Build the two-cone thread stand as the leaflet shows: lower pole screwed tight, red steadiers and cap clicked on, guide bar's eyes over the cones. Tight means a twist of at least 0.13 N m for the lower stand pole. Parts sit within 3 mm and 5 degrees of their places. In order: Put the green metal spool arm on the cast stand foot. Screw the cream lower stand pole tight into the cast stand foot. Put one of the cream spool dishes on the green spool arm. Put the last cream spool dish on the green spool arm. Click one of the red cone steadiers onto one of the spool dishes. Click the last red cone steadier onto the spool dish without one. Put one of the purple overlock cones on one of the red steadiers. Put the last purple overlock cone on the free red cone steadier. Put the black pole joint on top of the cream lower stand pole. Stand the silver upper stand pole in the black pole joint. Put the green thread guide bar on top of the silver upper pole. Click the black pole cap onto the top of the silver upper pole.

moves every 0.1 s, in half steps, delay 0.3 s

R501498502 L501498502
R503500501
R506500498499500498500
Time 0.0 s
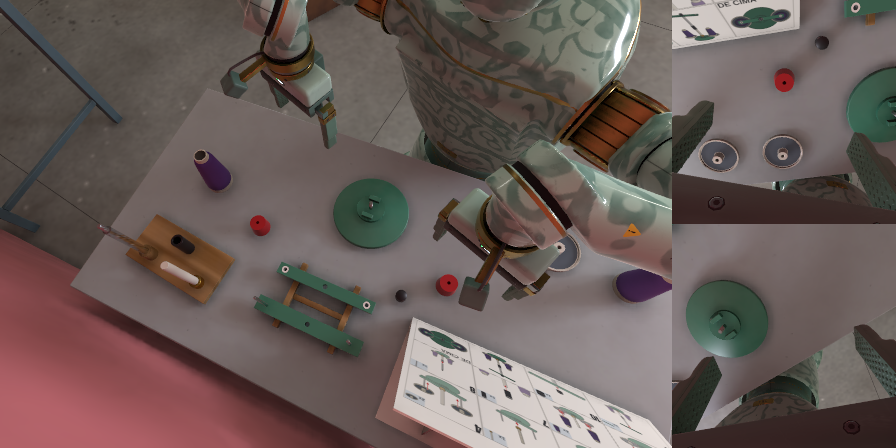C568 R478627346500600500431500573110e447582411 L539629284501600500431500572110e607584263

R509502497498502494500
R517504494499504490500e497504499
R525506491497506486500e499502498
R531508487495508480500e496508499 L502500499
R537508485496510476500e493512498
R545506484496512470500e494512496
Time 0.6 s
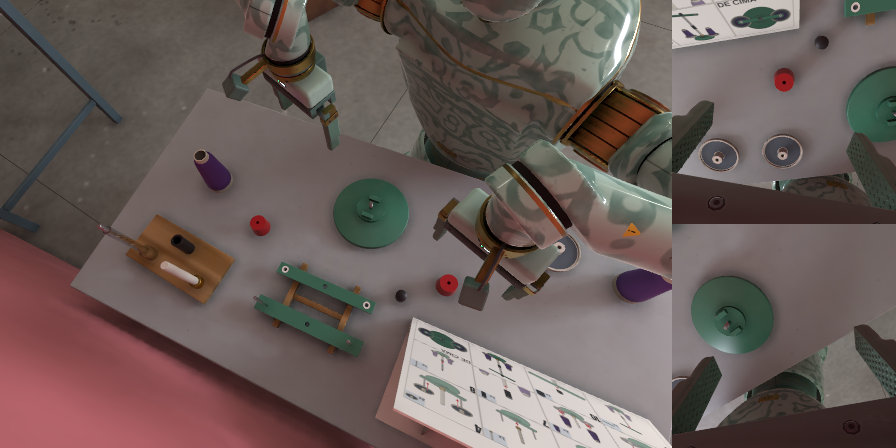C568 R480627345504600499432504574110e447583411 L539629284501600500431500572110e607584263

R554502479496516465500e492514496
R560498477497520461500e492518494
R565492473498524454500e492518494
R567482468501530449500e493518492
R568472463503536444500e492520494
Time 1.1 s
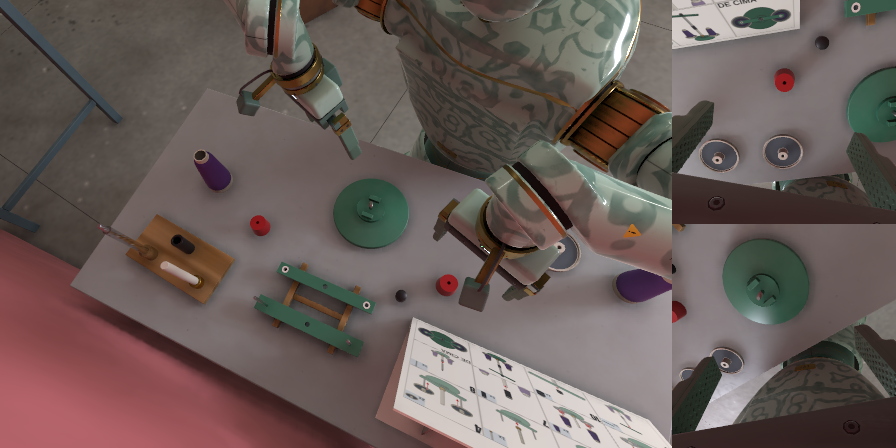C568 R491629340528596493444522580110e446585409 L539629284501600500431500572110e607584263

R566464458508542438500e489526498
R558452450514546431500e489530493
R547444441519550428500e487530494
R533438433526556423500e488532496
R512436426533560420500e488534496 L501498502
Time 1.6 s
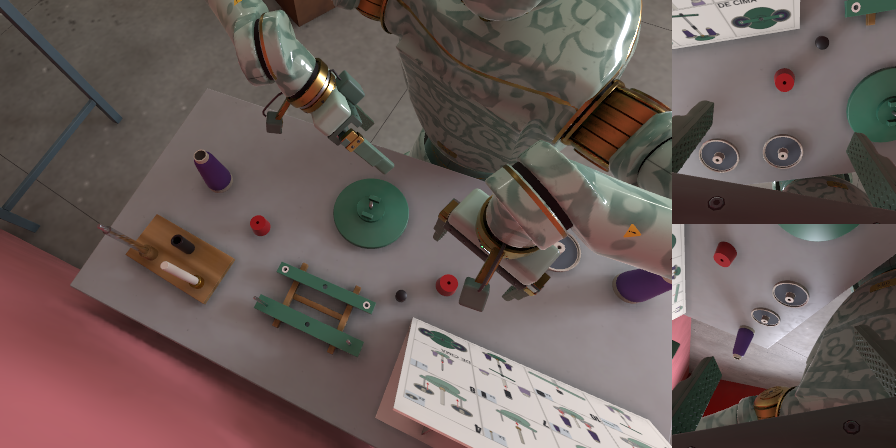C568 R509624330566573480487537592110e443590407 L539629284501600500431500572110e607584263

R488440417538562416500e490532495
R464452411545564412500e490534495
R439468407551568410500e490538495
R418494408557568410500e490536497
R402520416561568408500
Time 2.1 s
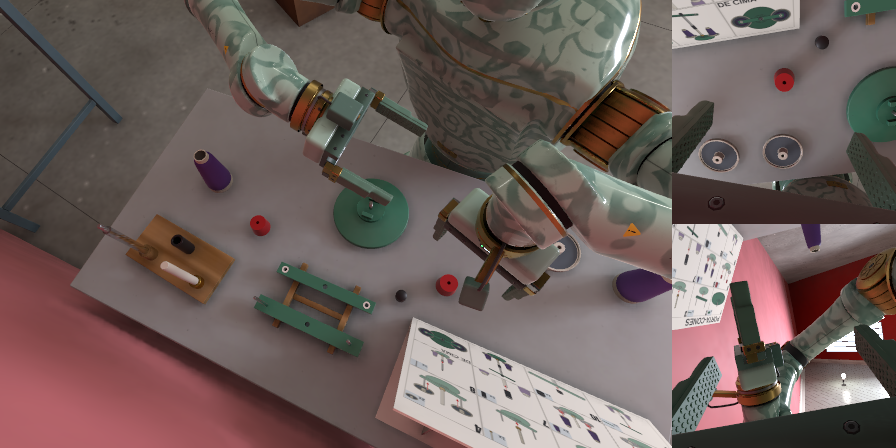C568 R515609310583525450552497585110e441597405 L539629284501600500431500572110e607584263

R395542427562568412500
R397550443557564422500
R409542460551556433500e499516492
R427528473543548447500e500510489
R445518483540540456500e503494490
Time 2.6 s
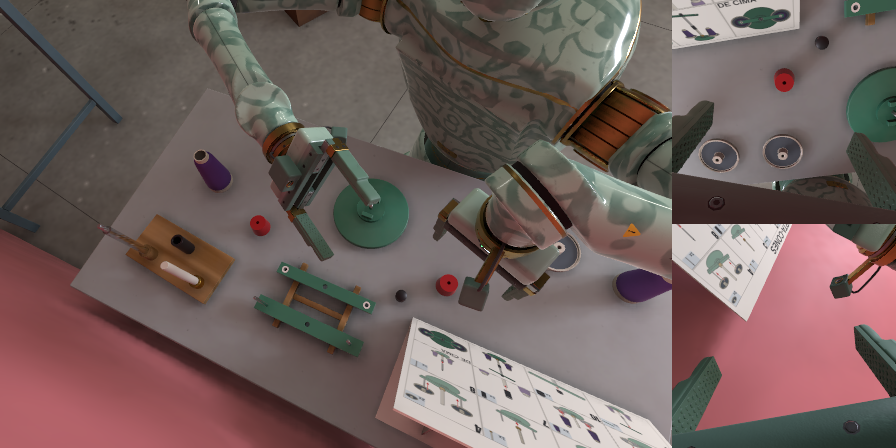C568 R492610287546505412549416521110e439605403 L539629284501600500431500572110e607584263

R461512493537532461500e505486490
R473512503539526465500e506488487
R481520513542522475500e507484489
R484530521545516488500e507484489
R484544531549506506500e508484487
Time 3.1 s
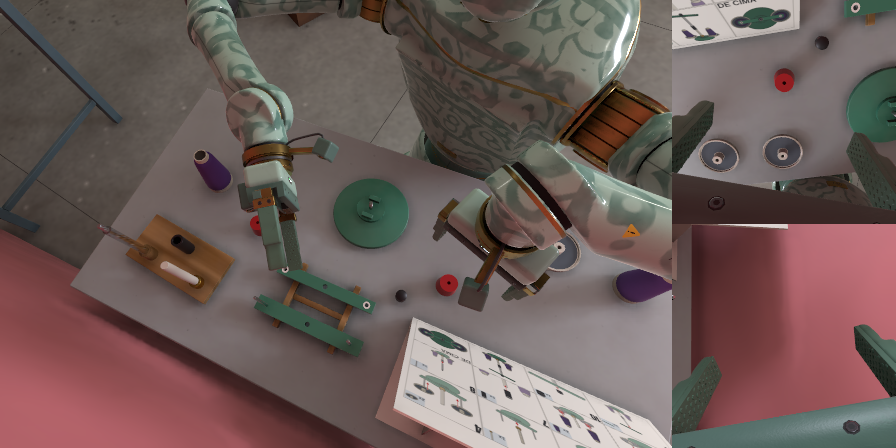C568 R474617281515525404503403475110e440605401 L539629284501600500431500572110e607584263

R481552541552494522500e509484484
R478552550551484531500e508486487
R479546554549478531500e509486484
R482540557549472529500e507492485
R487530560545466526500e509492482
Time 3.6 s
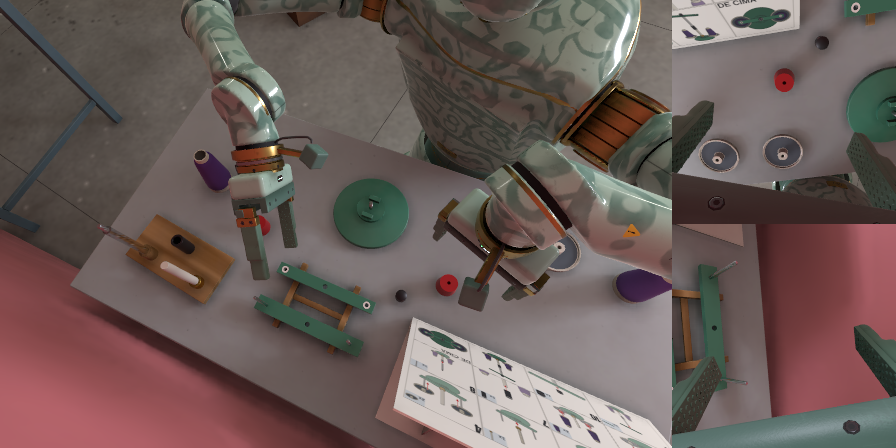C568 R468628288505565425490425434110e442602397 L539629284501600500431500572110e607584263

R490522556542464523500e508490487
R492512554538462518500e508490487
R493508551535462515500e506496487
R493504547530462513500
R495500540526464508500
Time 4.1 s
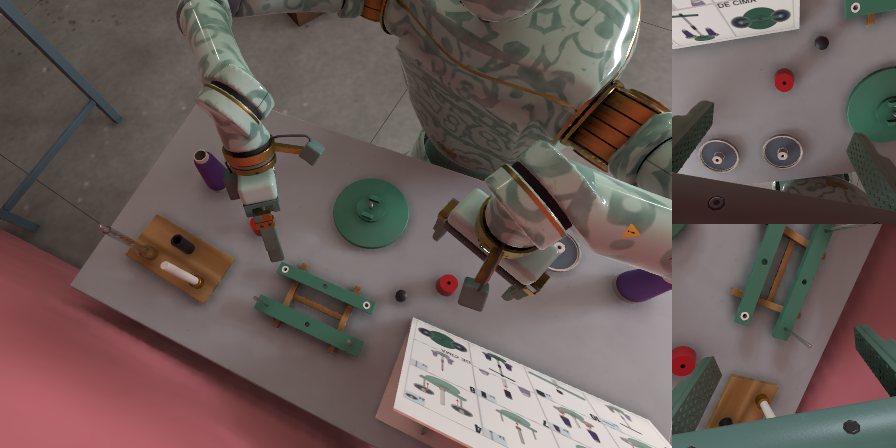C568 R464637303501592461527462412110e443599394 L539629284501600500431500572110e607584263

R496496536524468506500
R496496529519470506500e505498490
R496496525516474503500e503502490
R497496520513478502500e502500495
R497494516510484503500
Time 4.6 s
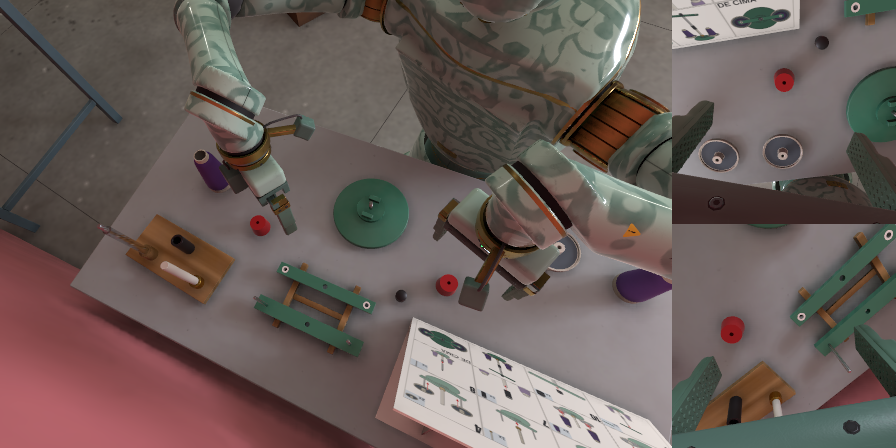C568 R462638316501599488559490420110e445597392 L539629284501600500431500572110e607584263

R498496511507488502500
R498498507504492501500
hold
hold
hold
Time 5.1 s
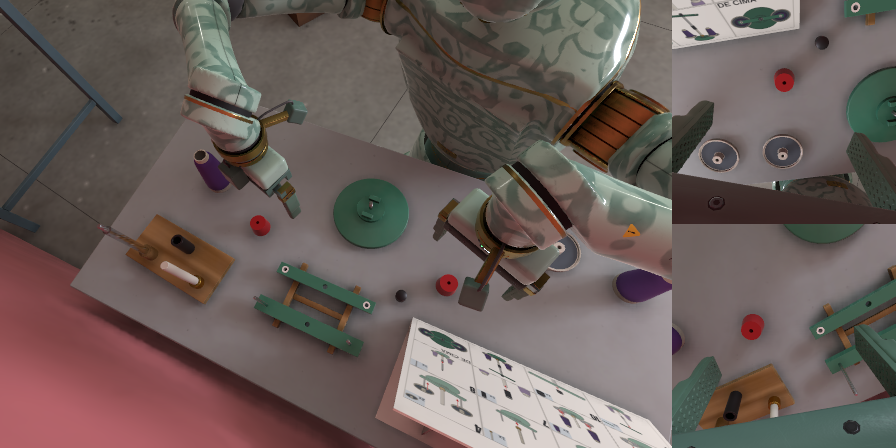C568 R461637321500600499574499432110e446597390 L539629284501600500431500572110e607584263

hold
hold
R503498501
hold
hold
R501498502
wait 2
B501495505
B503484515
B505472526
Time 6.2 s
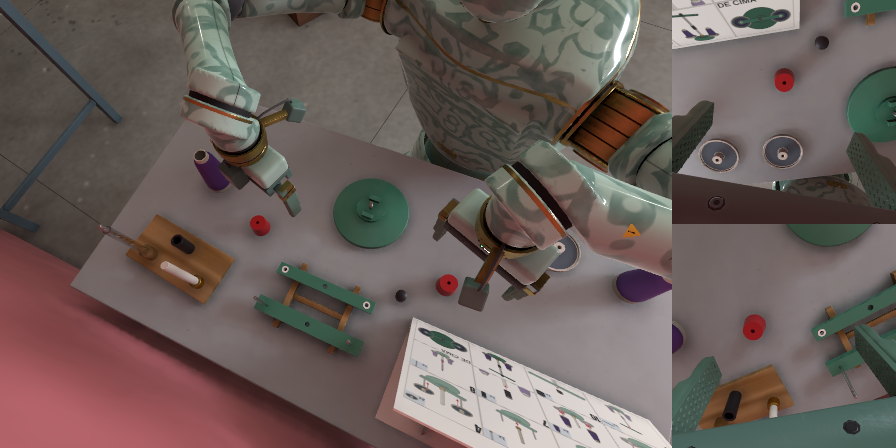C568 R461637321500600500575500433110e446597390 L539629284501600500431500572110e607584263

B507461536
B509451545
B511445551
B513441555
B513440556
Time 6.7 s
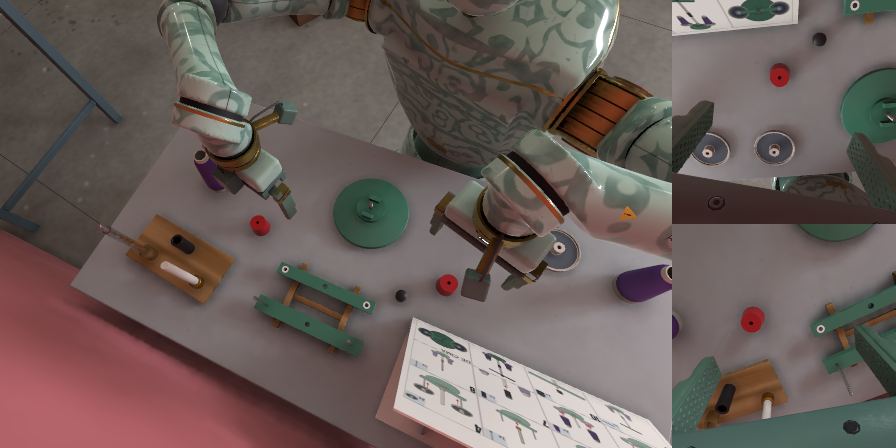C568 R458637319500600500579500439110e437597387 L538629288500600500426500567110e608584272

B512442554
B511446550
B509454543
B506464533
B504476522
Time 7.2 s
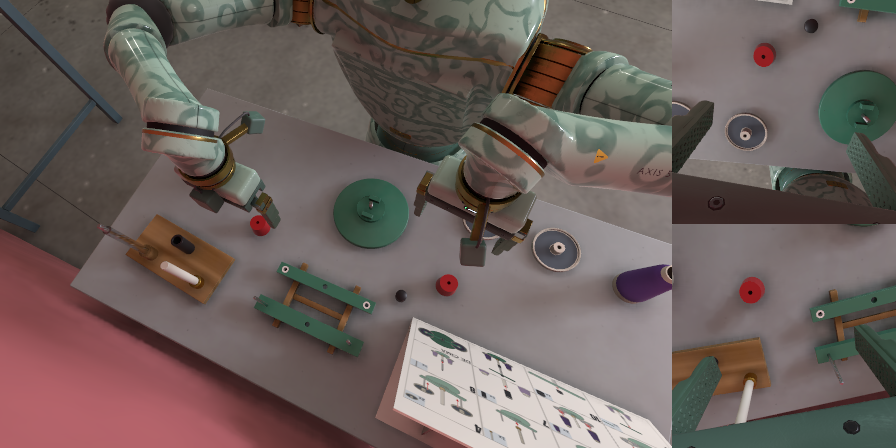C568 R450637312500600500590500457110e416597374 L535629298501600500414500550110e607584297

B502489510
hold
hold
hold
hold
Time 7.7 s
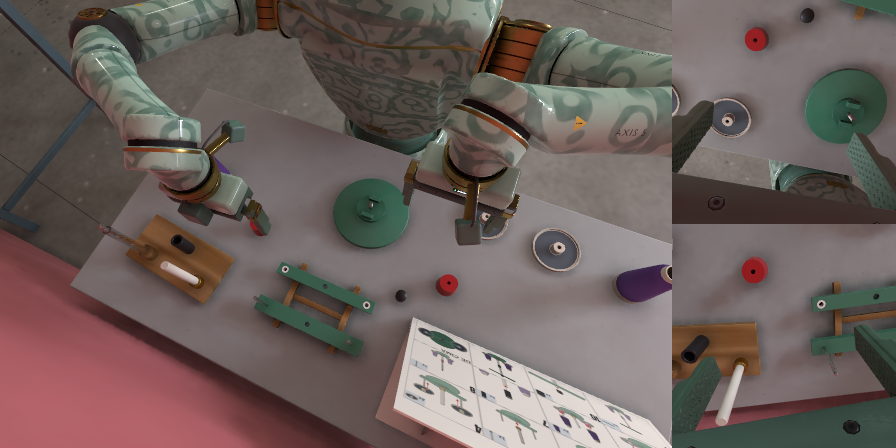C568 R446637308500600500594500467110e406597366 L532629303501600500409500541110e604584310

hold
hold
R485502493500486500500 L485506493500512500500
R468506482500470500460 L468514482500524500460
R449512469498454501460 L449524471500538500460
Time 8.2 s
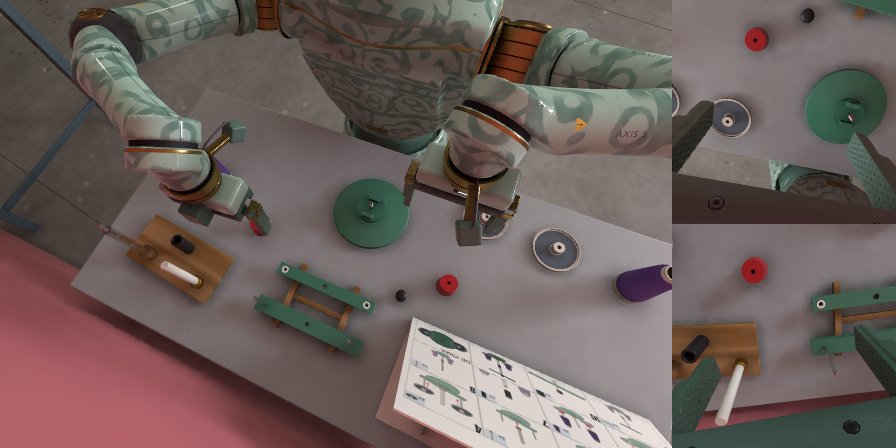C568 R446637308500600500594500467110e406597366 L533629303500600501409500541110e604584310

R435514461498442501460 L437528465500550500460
R424514455498432501479 L426532458498558501481
R421516452496426501500 L421536456499560503500
R424516453496428501500 L420538454499562503500
R430514457496436501500 L420538454498562501500
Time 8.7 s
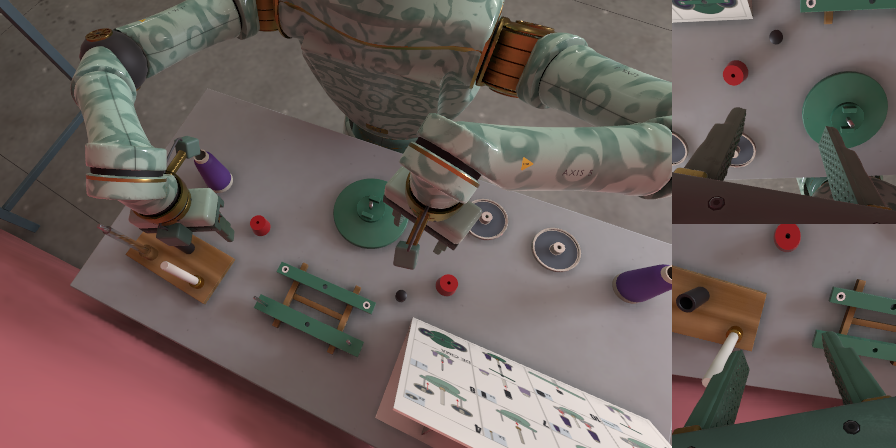C568 R436639302500600501600500500061e405604364 L522634297501600501424500564062e593588303

R444512467497450503500 L420536454498562501500
R460510478499464503500 L420536454497562503500
R481504490498480501500 L422536453497562503500
R495500498 L422536453499562503500
L423534457498560501500
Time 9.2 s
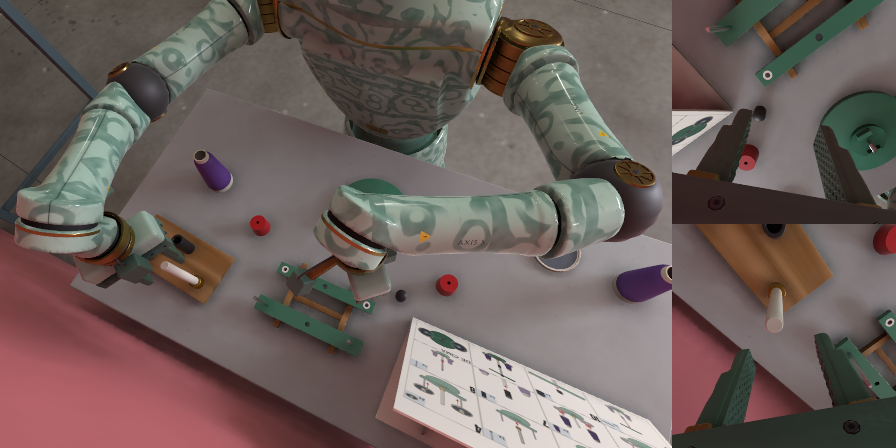C568 R416644290501600500582499558050e410614358 L500645285501600501472499596052e571599294

L429532462496554501500
L444526469497542503500
L462518477497532503500
L481508488
L494500496498504501500
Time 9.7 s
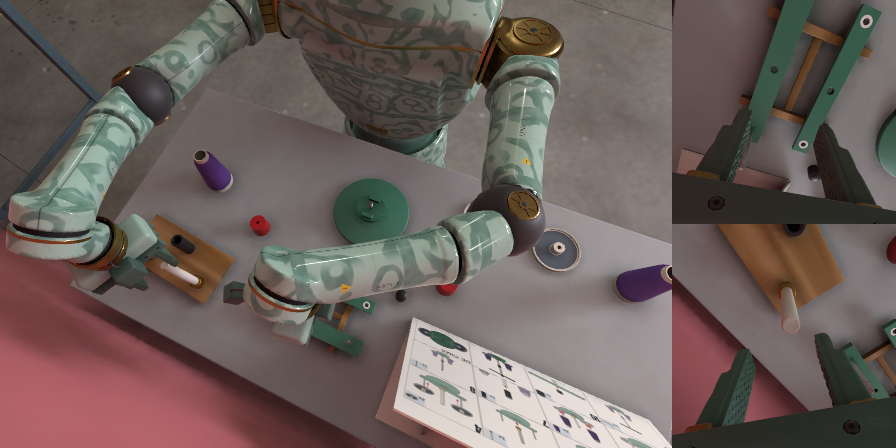C568 R414644289500600500576500565050e412616356 L478655272501600501532499595052e546613294

L500498500
L501498502498500501500
hold
hold
hold
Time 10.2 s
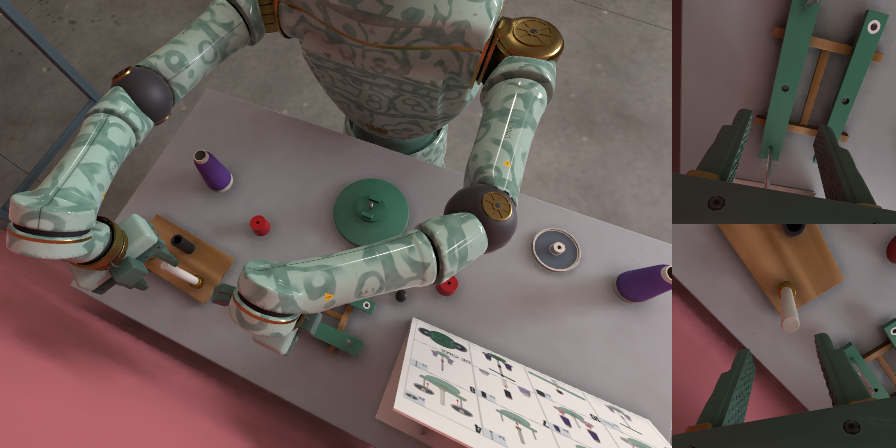C568 R414644289500600500576500565050e412615356 L474657269500600500542500591052e539616296

hold
L501496502
hold
hold
L501498502
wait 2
L491514505
L482536510
L477560512
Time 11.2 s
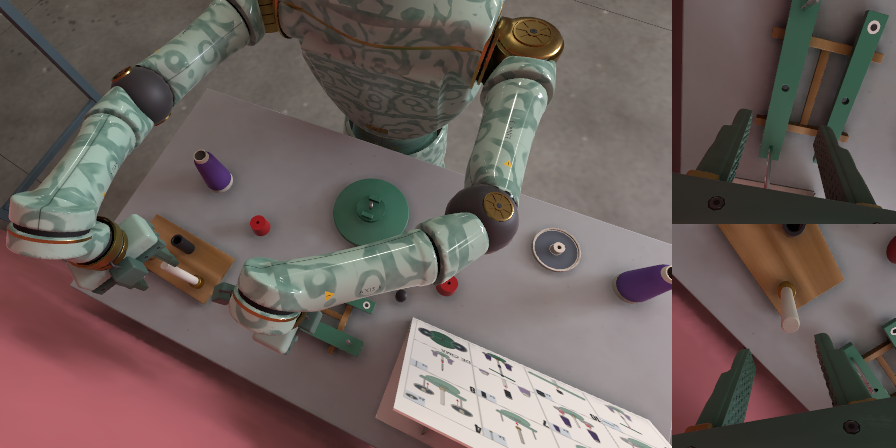C568 R414644289500600500576500565050e412616356 L474657270500600500542500591052e540616296

L473576514
L479582512
L488580508
L495562504
L499540503
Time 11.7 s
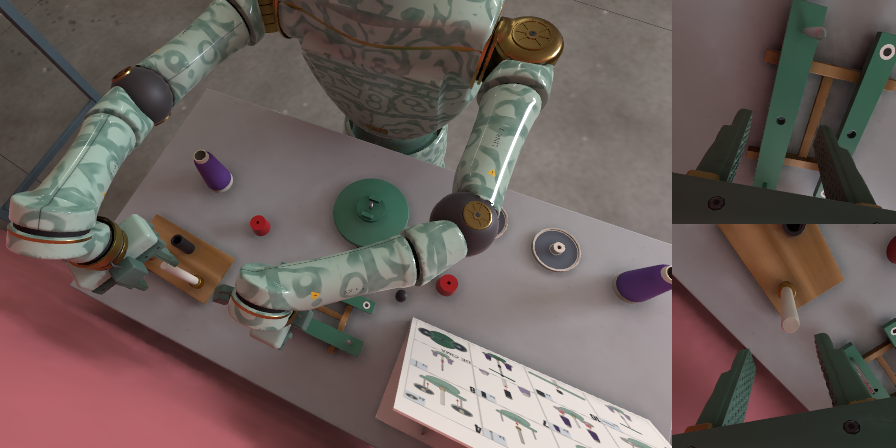C568 R414644289500600500576500565050e412616356 L468672272500600500542500591052e536623297

L501518502
hold
hold
L500498500500500500460
L500498500500500500460
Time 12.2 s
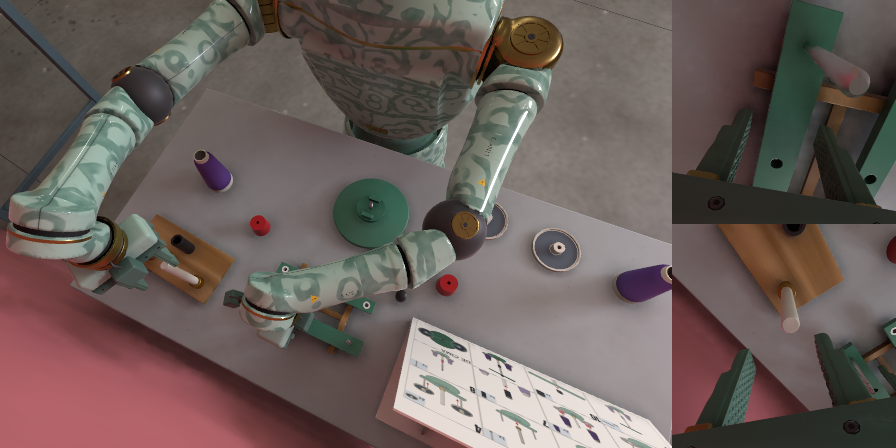C568 R414644289500600500576500565050e412615356 L467685273500600500542500591052e535632299

L501498502500500500466
hold
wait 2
L501488502
L501478502
L505466509
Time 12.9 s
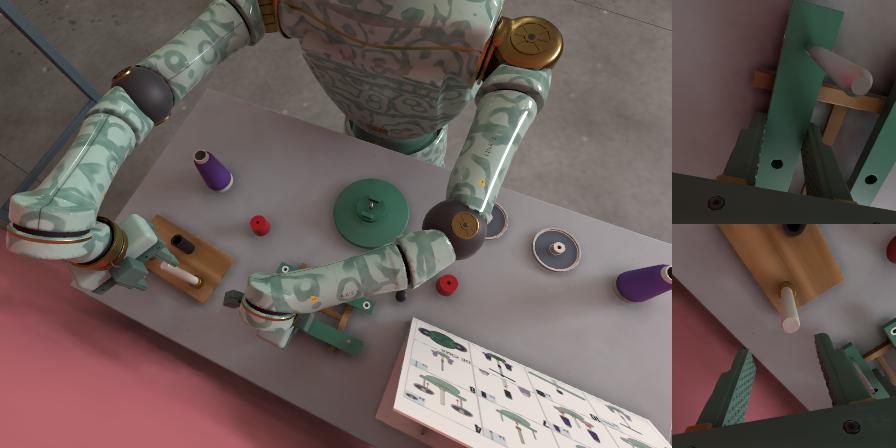C568 R414644289500600500576500565050e412616356 L467685273500600500542500591029e535632299

L513458519
L525458540
L537464561
L546474577
L552480586501498497500
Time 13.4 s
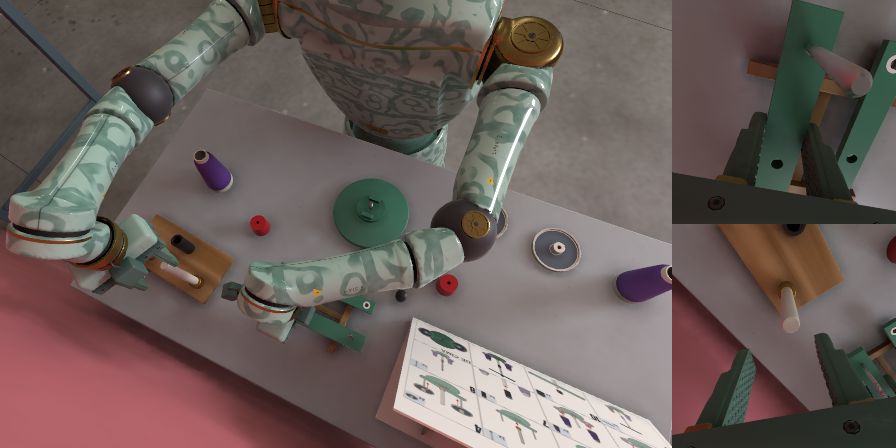C568 R414644289500600500576500565050e412615356 L469677276500600500542500591029e537629297

L553486589
L553490589
L552494588
L552494588e532490495
L550492582
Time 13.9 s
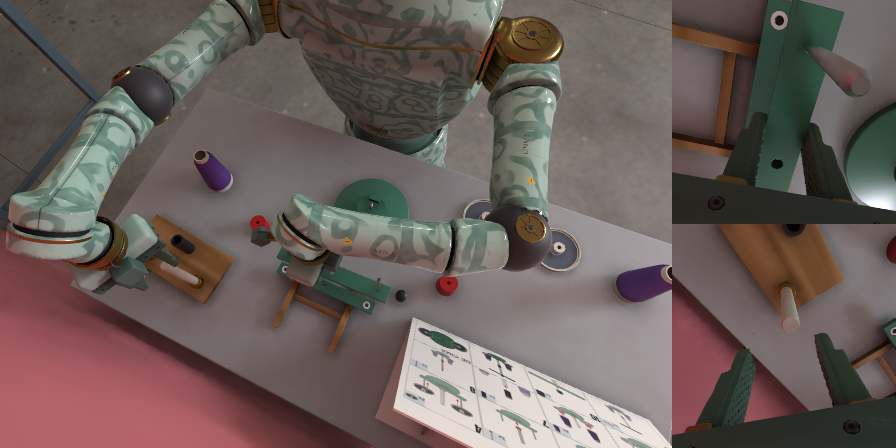C568 R414644289500600500576500565050e412615356 L482672298499600499541501591029e553624292

L546492575
L536490559
L525492540
L512494521
hold
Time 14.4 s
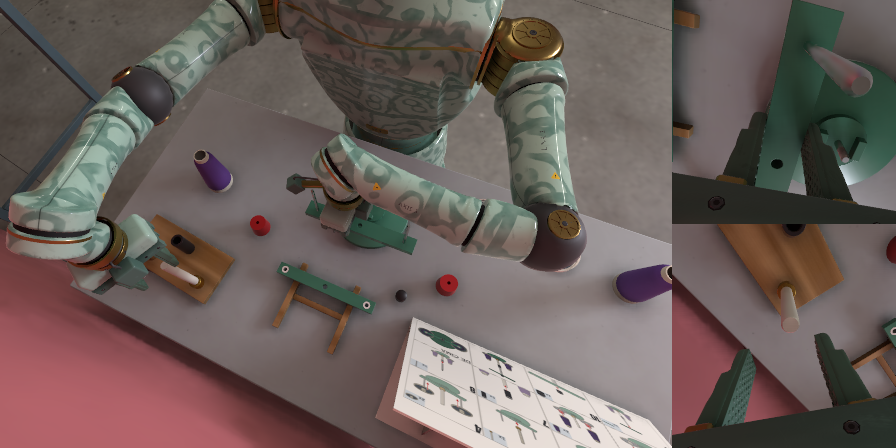C568 R414644289500600500576500565050e412616356 L495670319500600500541501591029e561620291

L501498504
L501498502500498500500
hold
hold
R497504516 L508500523499502498500
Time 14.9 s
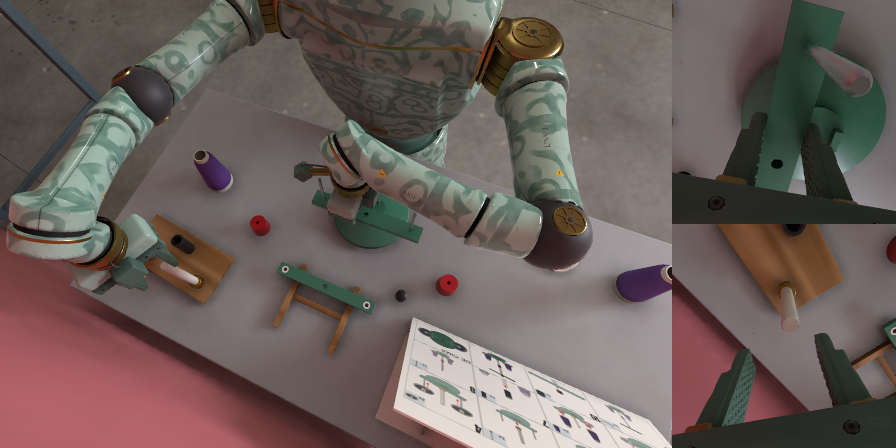C568 R414644289500600500576500565050e412616356 L497670323500600500541500591029e562618291

R495516527 L513502542499504498500
R494540525 L512504547
R495562517501500502500 L511508536500502500500
R499570509 L507510519
R499566504 L503510508e499518498
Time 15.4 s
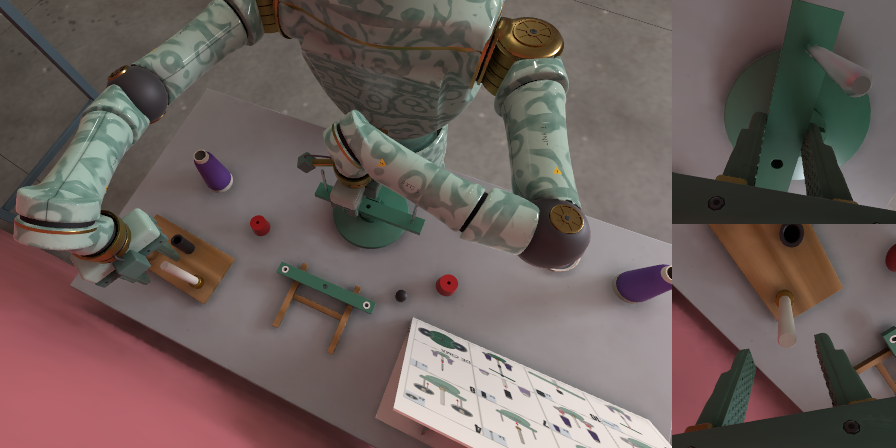C568 R413647292500600500576500565050e408617359 L499670329500600500542500591029e561617291

R501552502 L501512502e500522500
R502534499 L500514500e500516500
R503516501 L501508502e500506500
R501504502
hold
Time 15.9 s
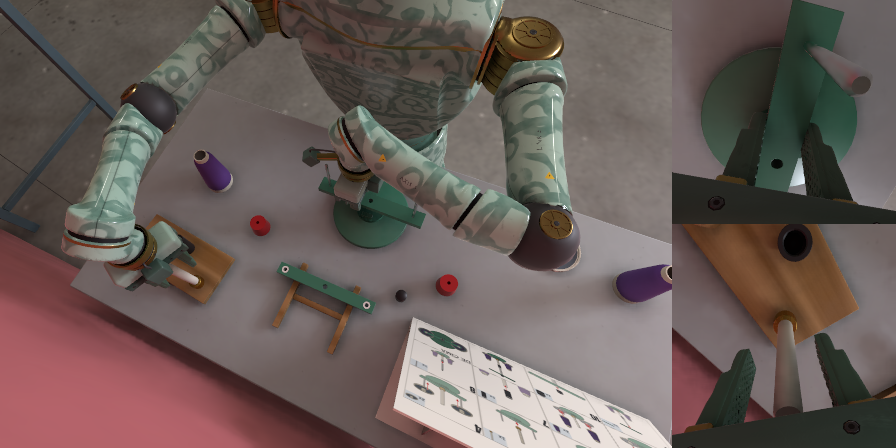C568 R413663293499600500576500565050e405630362 L500673332500600500543500590029e559620291

R501498502500500500460
R500498500500500500460
R500498500500500500465
R501498502
hold
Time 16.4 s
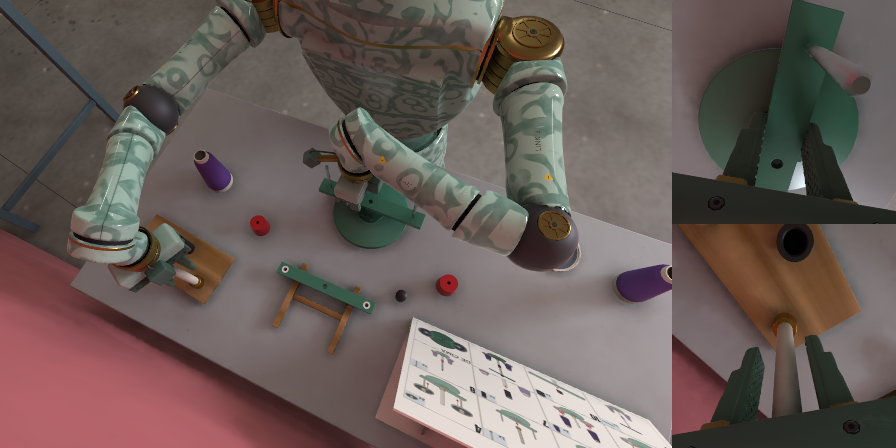C568 R413666293500600500576500565020e405632363 L500675332500600500543500590029e559621291

hold
L503512501
L503526501
L502526499
L502516499
L503508501
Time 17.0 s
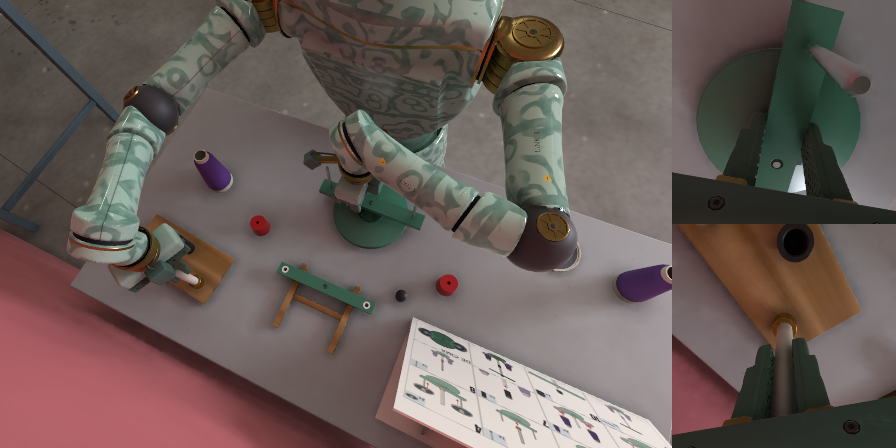C568 R413666294500600500576500565015e405632362 L500677332500600500543500590029e559622291

hold
hold
R500482500 L501502502
R500464500 L501500502500500500514
R503444501 L503500501500500500513
R508436504
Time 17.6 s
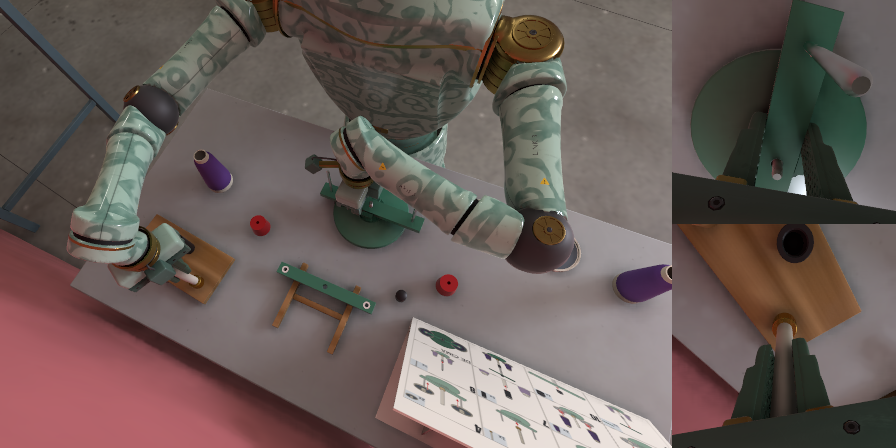C568 R413666294500600500576500565015e405632363 L500679332500600500543500590029e560625291

R534450518
R563474533
R577486536
R574488535
R562490531
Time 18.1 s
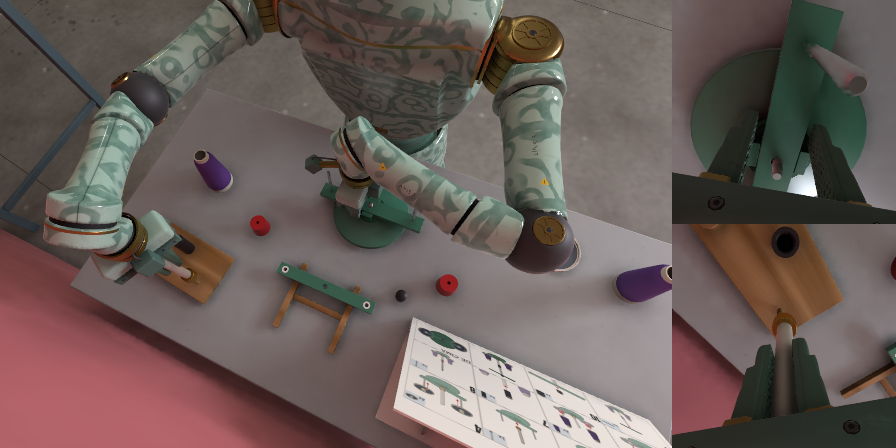C568 R416653295499600500576501565015e404623362 L500679332500600500543500590042e560624291

R542492523
R521496512
R508498504
hold
hold
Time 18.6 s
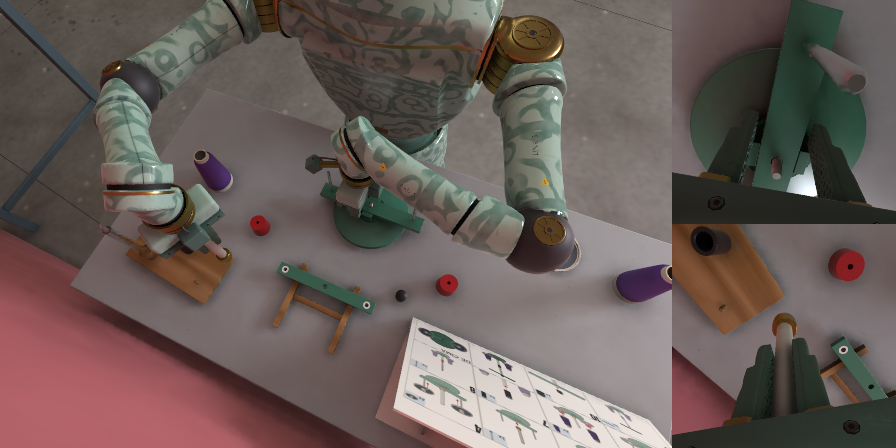C568 R433651303499600500576501565015e402619364 L500679332500600500543500590042e560624291

R501496502 L501498502
R501488502 L501490502498500501500e501476502
R501474504e505472507 L501476502e503446508
R504460505498500501500e510456511 L501462504e507426514
R503450503e515448512 L501452504e511420519
R503442501e517442511 L501446502e512418521
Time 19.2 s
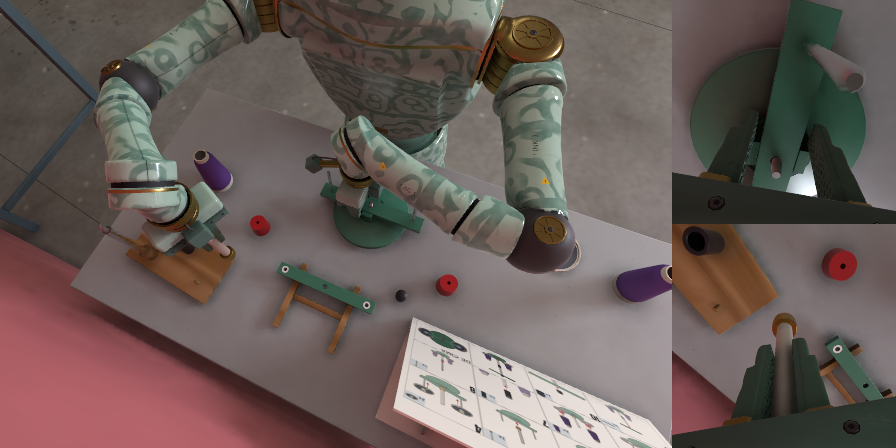C568 R434650303500600500576500565015e403618364 L500679332500600500543500591042e560622291

R501448502e516448509 L500448500e509426520
R500454500e516456509 L500454500e509440518
R500460500e515460507 L501460502e509448518
R501462502e516462509 L501464502e508452516
R501458502e516460509 L501460502e509448518
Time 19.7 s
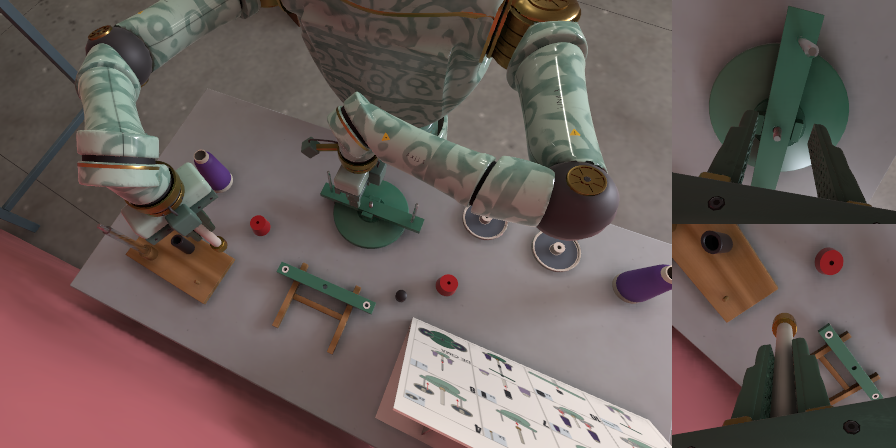C568 R434636304499600499576501565015e406604367 L501666332500600499542500591042e562601296

R500458500e517460507 L501458502e509448518
R500460500e517462507 L500458500e508450516
R500462500e517462507 L500460500e506452517
R500460500e519462506 L500462500e506452517
R500462500e519464506 L501464502e506452517
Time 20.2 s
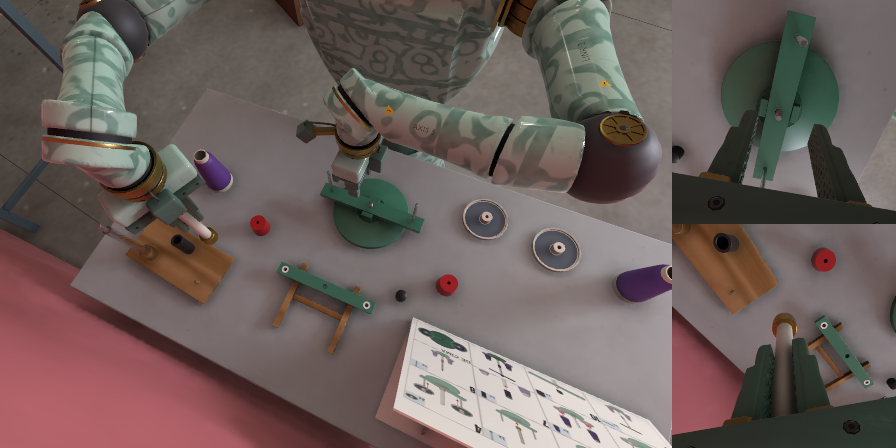C568 R434625304499600499576501565015e411593369 L501655332500600499543500590042e564586301

R502472499500500500500e518470504 L501470502e503458516
Re513484502 L500484500e501474508
R499498498 Le501488504
L500500500
hold
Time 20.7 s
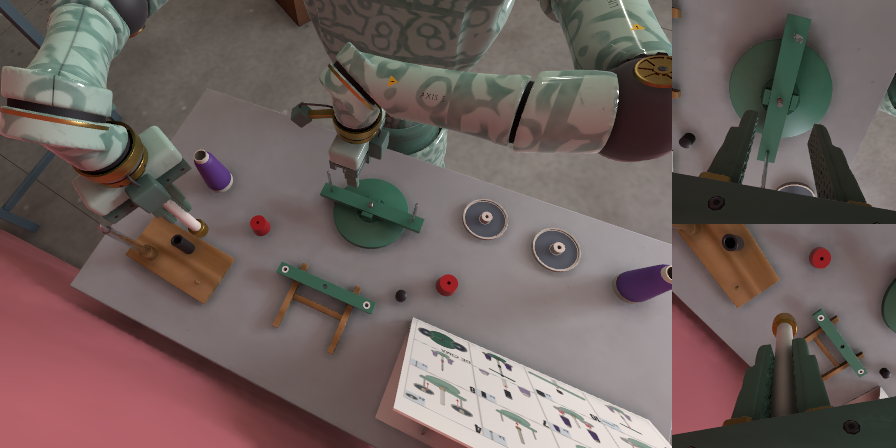C568 R434616303499600500576501565015e417583370 L501645332500600499543500590042e566573306

hold
hold
R519506510500496500500 L516494497
R538516518500490500500 L535492492500500500512
R562526525500484500500 L559500486
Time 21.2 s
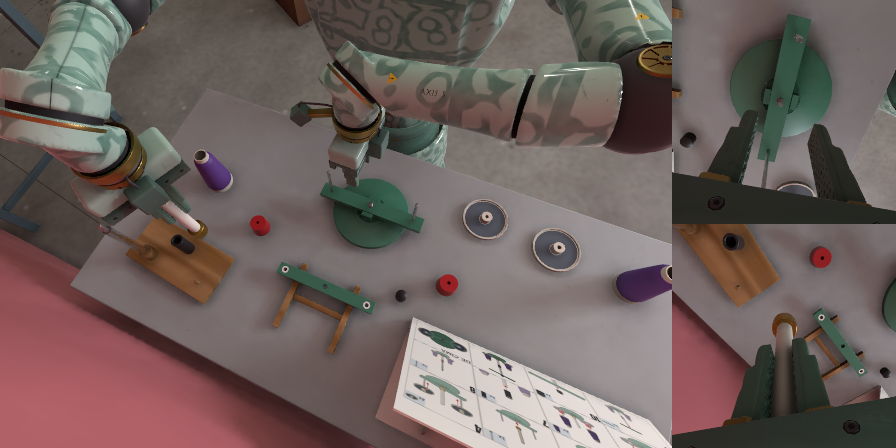C568 R434616303499600500576501565015e417583370 L500645332500600500543500590042e565572306

R576534530501480497500 L577510479
R586540533501478497500 L589520477
R592544537502478499500 L594526477
R592544539500476500500 L596528477
R592544537499476498500 L593528475
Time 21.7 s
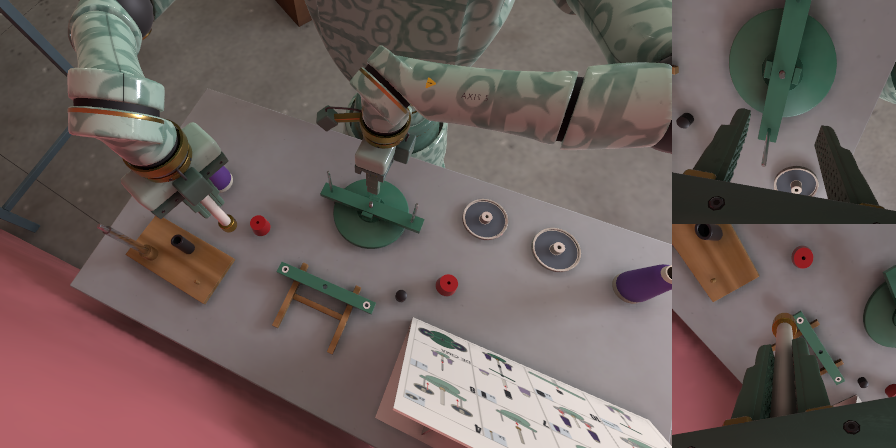C568 R444621307499600499570501572015e416587371 L510645329500600500543500590054e579573306

R589544536502476499500 L593530475
R591544536502476499500 L593530475
R591544536499476498500 L594532477
R589542536499478498500 L594532477
R585540536500478500500 L591530476
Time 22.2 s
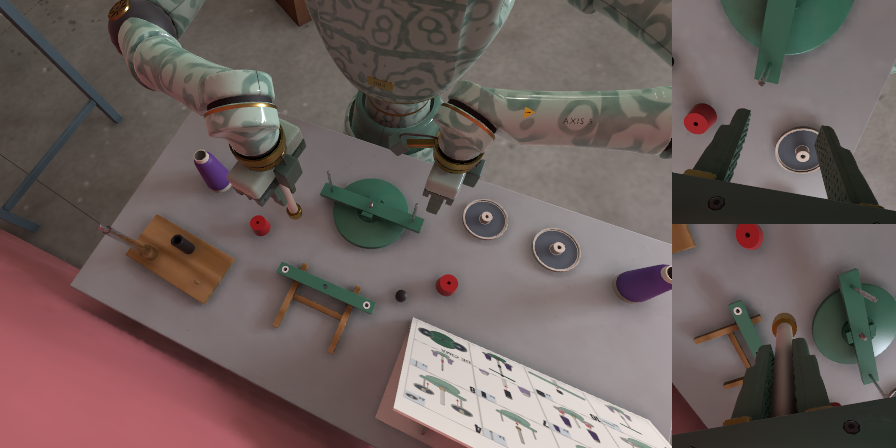C568 R471635317500600500550500587015e422597368 L538653322500600500543500590054e608581312

R580538533500480500500 L593532475500498500500
R564530526499484498500 L593532475
R545518518499488498500e530526494 L593530475
R520508510 L591530476
R505502502 L591530476
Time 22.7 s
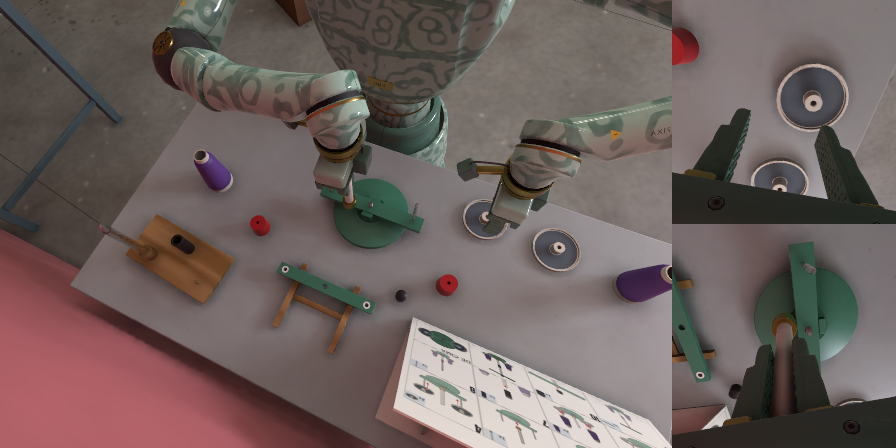C568 R495648326500600500530500595015e435607364 L564662315499600500542500591054e632587330

L589528477
L582526479
L564520484
L547514488
L525506493
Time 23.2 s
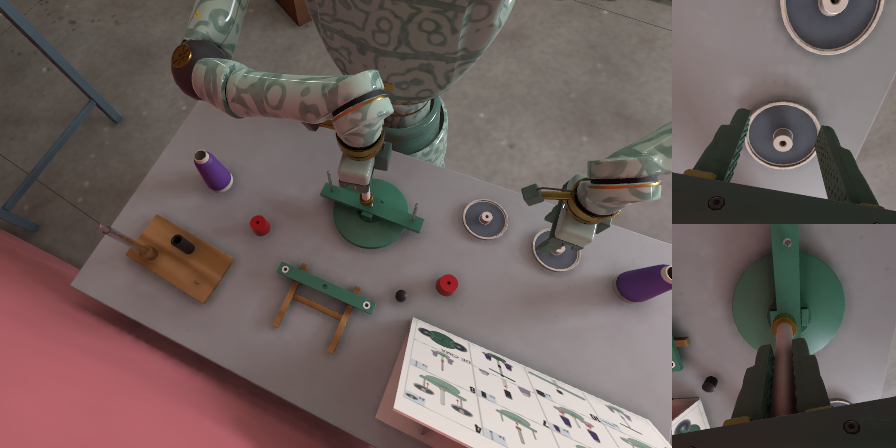C568 R501651328500600500525500597015e438610363 L590671308499600501542500591054e644589347

hold
hold
hold
R501498502
hold
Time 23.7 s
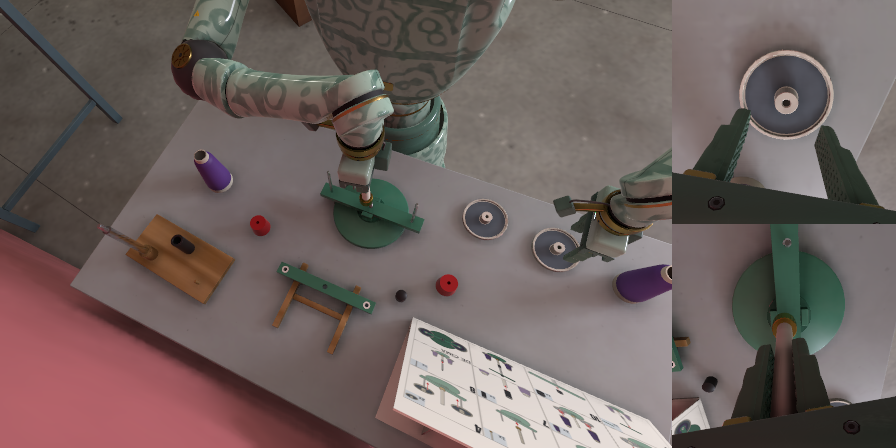C568 R501651328500600500525500597015e438610363 L600674305500600500542500591054e646589352

L498500501
hold
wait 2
R510506503 L495510504
R517516505 L489522506
R511518502 L491534505
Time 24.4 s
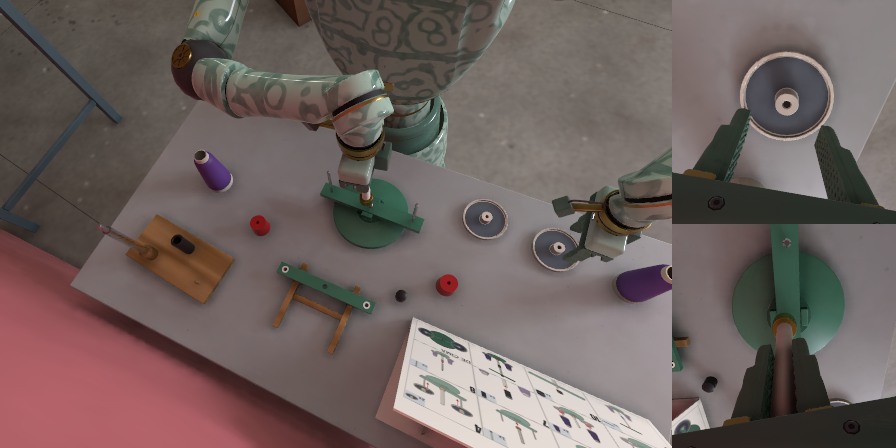C568 R501651328500600500525500597015e439610363 L600675305500600500542500591054e646589351

R503514501 L495540504
R501514502 L497536503
R501514502 L499524503
R500508500 L499512503
R498502501 L500502500
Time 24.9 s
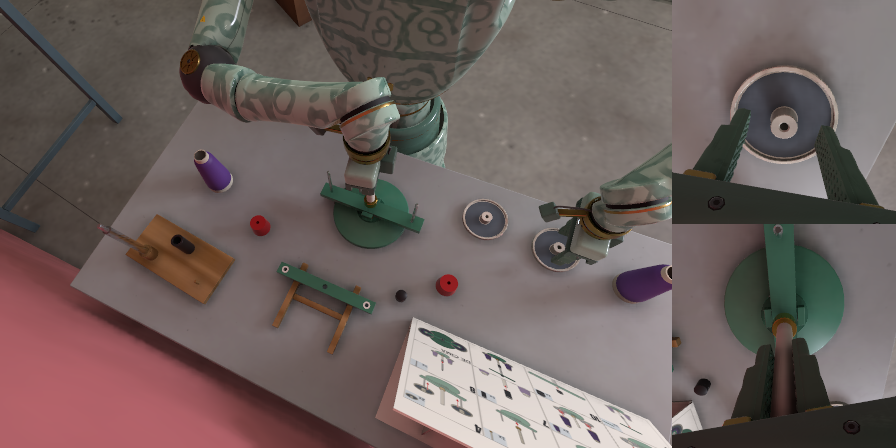C568 R503655329500600500525500597015e441613363 L598683306500600501542500591054e644590348

hold
L500498500500500500460
L500498500500500500460
L500498500498500501460
L501500502498500501490
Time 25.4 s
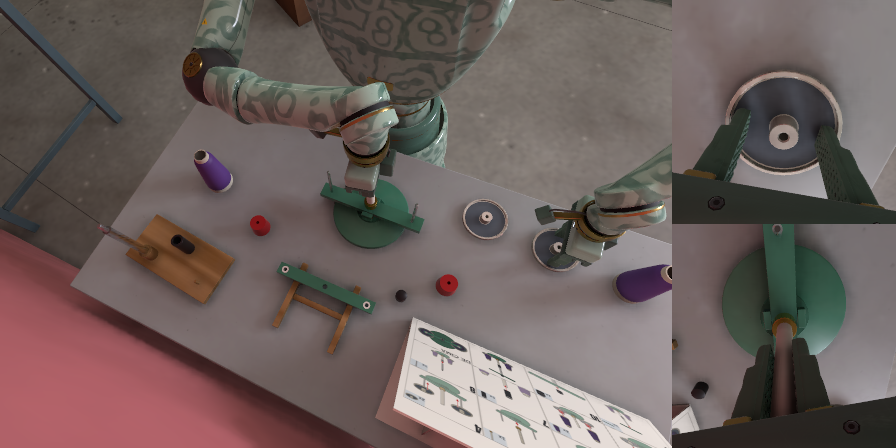C568 R503657329501600500525500597015e441615364 L598685306500600500542500591054e644590346

L501500502500500500490
L501500502502500499490
hold
hold
hold
